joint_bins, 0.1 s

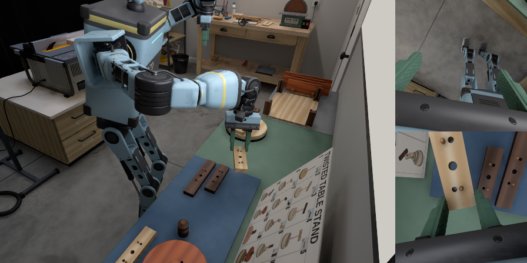R joints 108 53 -102 96 80 -91 130, 493 -372 159, 2 -26 -96, -100 -6 0, 38. L joints 122 57 -76 129 -63 106 -103, 305 237 351, 1 0 -100, 0 -100 0, 110. Torso joints 498. Base. Camera 422 -1058 687, -9 82 -57, 99 13 3

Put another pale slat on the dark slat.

131 122 130 133 128 128 117 64 128 128 128 128 128 128 128 255 128 128 128 128
